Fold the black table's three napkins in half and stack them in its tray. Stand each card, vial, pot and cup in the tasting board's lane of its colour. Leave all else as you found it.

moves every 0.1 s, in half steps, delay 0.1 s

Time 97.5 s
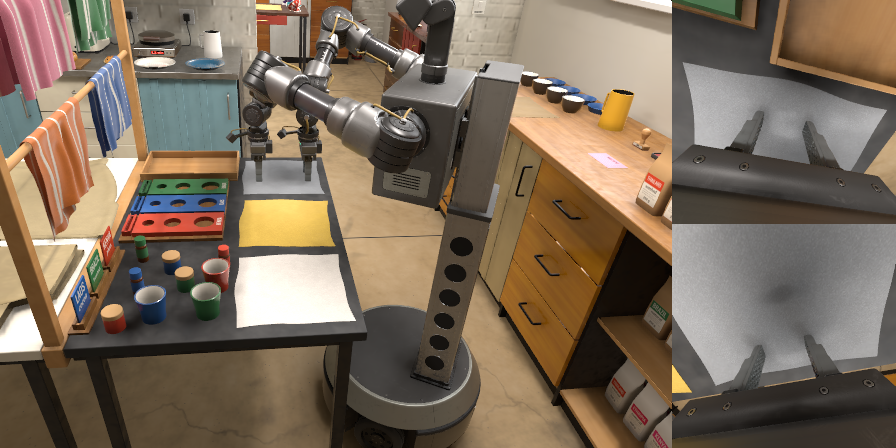C531 R487677617500600500487500599055e505565659 L447677612500600500487500599055e463580557

hold
hold
hold
R502504499
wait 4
R502506499
hold
R502506499500500500494 L502506499500500500495
R502504499
hold
hold
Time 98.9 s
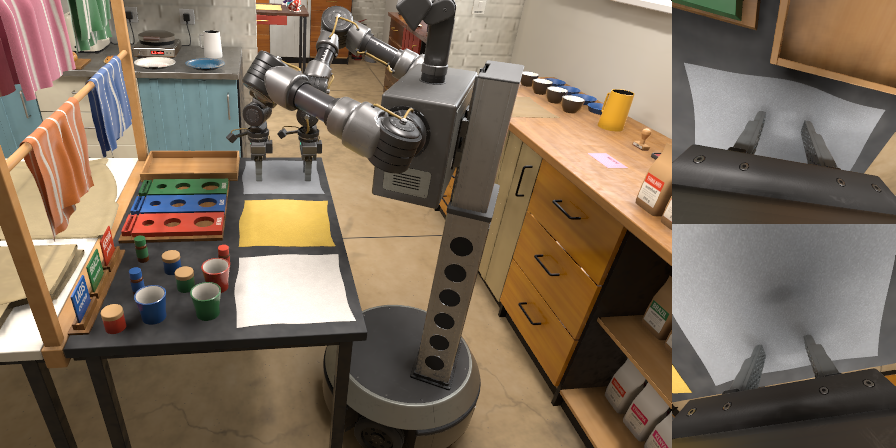C531 R487677617499600500487500599049e505566659 L447677612500600500487500599050e463580557

R500506500
hold
R500506500499500498494 L501506502500500500494
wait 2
R500504500500500500500
R500504500500500500494 L500506500502500499494
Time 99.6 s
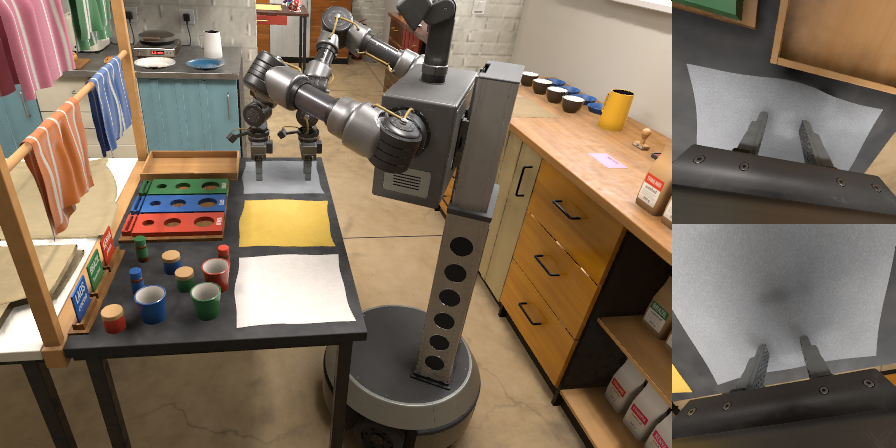C531 R487677617500600500487500599044e505566659 L447677612499600500487500599045e463580557

hold
R501506502
hold
R501506502500500500494 L501506502500500500494
hold
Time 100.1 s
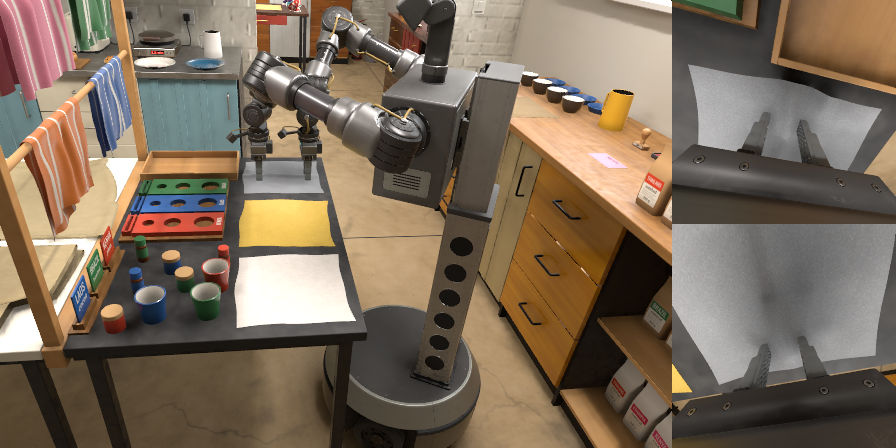C531 R487677617499600500487500599038e505566659 L448677612500600500487499599039e462580557

hold
hold
R498506501499500498494 L499506503500500500494
hold
R500506500500500500500
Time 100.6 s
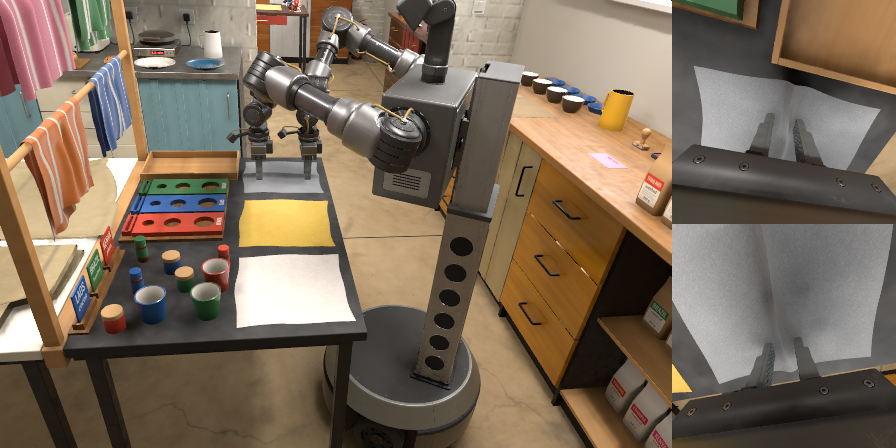C531 R487677617500600500487500599027e505566659 L448677612499600500487500599027e463580557

hold
R500504500500500500495 L501506502502500499495
hold
R499506503
hold
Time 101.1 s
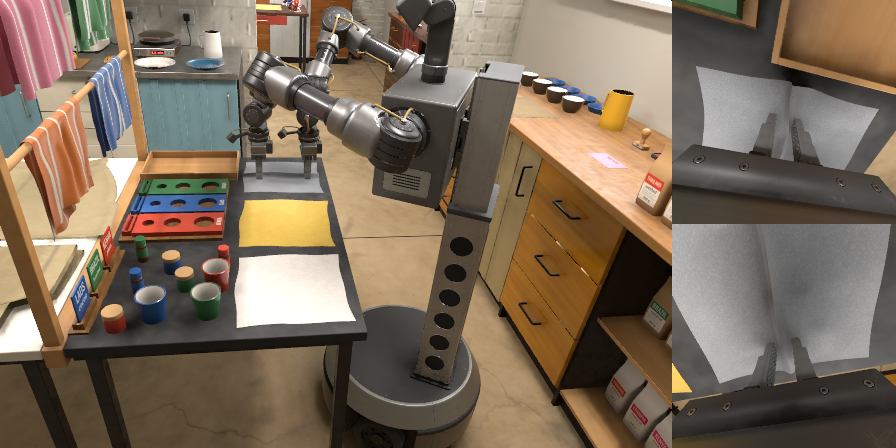C531 R487677617500600500487500599022e505566659 L448677612500600500487500599023e462580557

R499506503500500500493 L499506503500500500494
hold
hold
hold
R500506500500500500494 L499508503500500500494
L499506503
